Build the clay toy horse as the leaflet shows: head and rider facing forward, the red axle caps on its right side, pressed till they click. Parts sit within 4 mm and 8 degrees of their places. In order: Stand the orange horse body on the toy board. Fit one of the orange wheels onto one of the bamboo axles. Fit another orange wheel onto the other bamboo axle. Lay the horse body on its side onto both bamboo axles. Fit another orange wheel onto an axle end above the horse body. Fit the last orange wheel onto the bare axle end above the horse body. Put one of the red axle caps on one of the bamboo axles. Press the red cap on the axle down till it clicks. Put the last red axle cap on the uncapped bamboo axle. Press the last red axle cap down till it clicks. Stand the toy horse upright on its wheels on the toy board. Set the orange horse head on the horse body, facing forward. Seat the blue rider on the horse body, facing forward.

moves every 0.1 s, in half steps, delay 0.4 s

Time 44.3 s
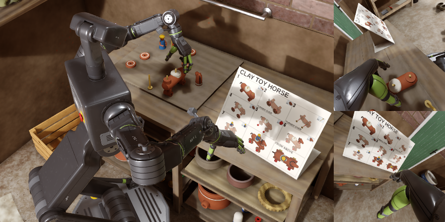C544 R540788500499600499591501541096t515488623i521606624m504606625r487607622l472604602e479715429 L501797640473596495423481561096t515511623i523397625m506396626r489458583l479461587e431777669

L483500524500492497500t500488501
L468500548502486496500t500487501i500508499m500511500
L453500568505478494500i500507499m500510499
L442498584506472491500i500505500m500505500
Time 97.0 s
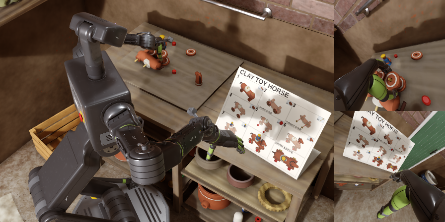C544 R540788500499600499591501541096t515488623i521606624m504606625r487607622l472604602e479714429 L483815688519597516496517402053t514487624i524418625m507419625r490457556l478458551e398773672

L499488498r500501506l500500504
L499478498t500502500i500498500m499498500l500500502e502486503
L512468506500500503500t500502500r500500504l500500502
L530466518496500505500i500499500r500500502
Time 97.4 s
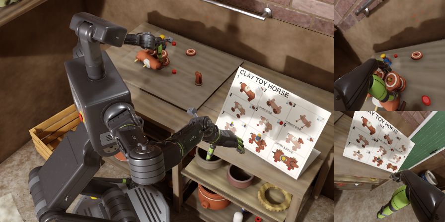C544 R540788500499600499591501541096t515488623i521606624m504606625r487607622l472604602e479714429 L483815688519597516496517402060t514490624i524415625m507416625r490459558l478459552e398773672

L556478536491500509500m500499500r500500502
L579492551491500511500r500500502l500500502
L589506554491500511500
L590516556491502511500
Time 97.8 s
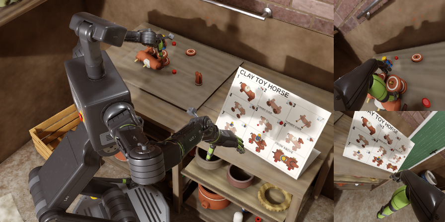C544 R540788500499600499591501541096t515488623i521606624m504606625r487607622l472604602e479714429 L484810689517597515496516401063t515492624i524414625m506415625r490459564l478460557e399772672

L585528557491502511500l501501501
L580538553493500510500
L571542547494500509500
L560542538496502508500
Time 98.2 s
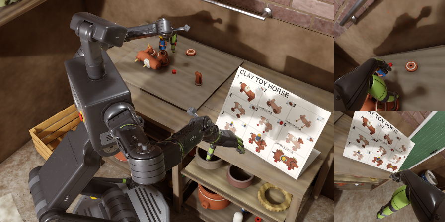C544 R540788500499600499591501541096t515488623i521606624m504606625r487607622l472604602e479714429 L501810700509599508495508400064t515492624i524414625m506414625r490459566l478460559e417778671

L536532523
L514522509501500502500
L501510504
hold
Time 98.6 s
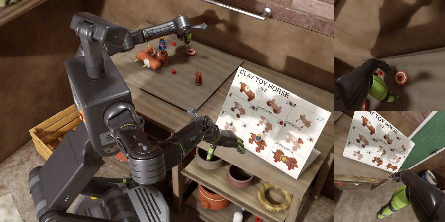C544 R541788500499600499591501541096t515488623i521606624m504606625r487607622l472604602e479714429 L518819710500600500493500400064t515492624i524414625m506414625r490459566l479461559e440778665

L498500501
hold
hold
hold
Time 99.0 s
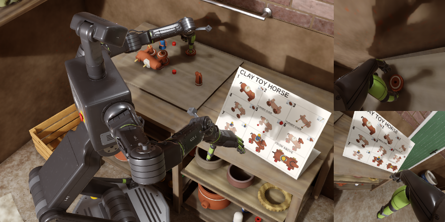C544 R540788500499600499591501541096t515488623i521606624m504606625r487607622l472604602e479714429 L521823713498600500493500400064t515492624i524414625m506414625r490459566l479461559e448778662

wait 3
L497504500
L497512500
L499524498
L499532498
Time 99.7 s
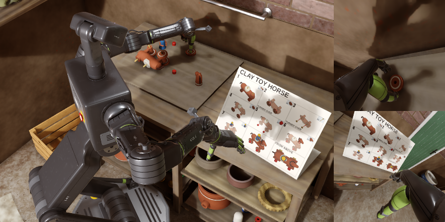C544 R540788500499600499591501541096t515488623i521606624m504606625r487607622l472604602e479714429 L521823713499600500493500400064t515492624i524414625m506414625r490459566l479461559e448778662

L498526501e500504500
L498516501
L498506501
hold
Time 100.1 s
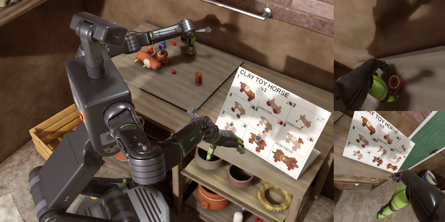C544 R541788500499600499591501541096t515488623i521606624m504606625r487607622l472604602e479714429 L521826713498600500493500400064t515492624i524414625m506414625r490459566l479461559e448779661

hold
Lt500494500i500506500m500506500
Lt500498500i500501500m500501500
Lt501492500i500503500m500504500r500500499l500500499
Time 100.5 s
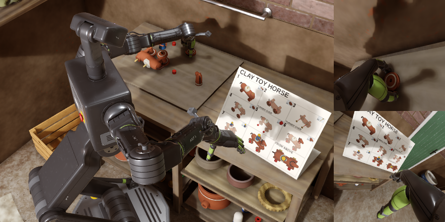C544 R540788500499600499591501541096t515488623i521606624m504606625r487607622l472604602e478714429 L521831713498600500493500400064t515492624i524414625m506414625r490459566l479461559e448780661

Lt501486499i499506500m500507499r500500497l500500497
L497498500t501482498i499509499m500509498l501500497
Lt501485497i499509499m500508498r500500497
Lt501484498i499510499m500509499r500500497l501499498
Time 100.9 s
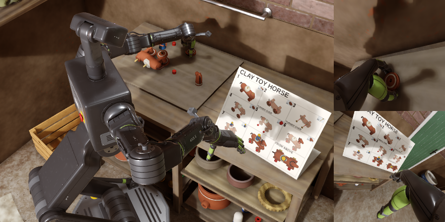C544 R541788500499600499591501541096t515488623i521606624m504606625r487607622l472604602e478714429 L521831713498600500493500400058t515489624i524417625m506416625r490459566l479461559e448780661

Lm500509499l500500498
Lr500500497l500500498
Lr500500497l500500498
hold
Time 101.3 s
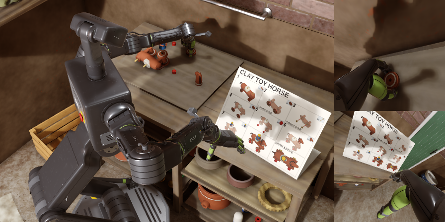C544 R541788500499600499591501541096t515488623i521606624m504606625r487607622l472604602e478714429 L521831713499600500493500400049t516484624i524419625m506420625r490459563l479461556e448780661

Lt500483497r500499497l500499498
hold
hold
L497498500r499499499l500499499
